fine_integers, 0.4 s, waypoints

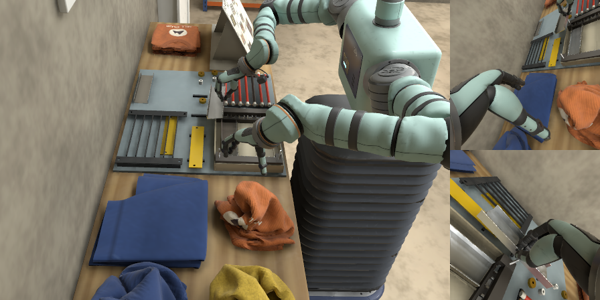R 432 -135 113, 11 0 -99, 99 -1 11, 0, tips 13 35 103, 20 43 105, 5 43 105. L 392 332 260, -1 0 -100, -77 64 0, 81, tips 13 10 103, 18 -89 104, 3 -90 105. Base. Camera 477 1063 927, -4 -75 -66, -100 1 5
43180,-13452,11342,21730,21531,1185,0,1289,3481,10318,2021,4342,10457,531,4255,10526,39237,33217,26036,13246,-28430,-35,8060,1272,1036,10330,1783,-8905,10425,342,-8955,10524,0,0,0

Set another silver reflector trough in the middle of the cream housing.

34922,-5403,10993,21820,21785,863,57,1745,6471,8509,1576,2857,9686,337,2548,9411,39225,33275,26021,13244,-28428,-24,8060,1272,1036,10330,1783,-8905,10425,342,-8955,10525,-6,-13,1
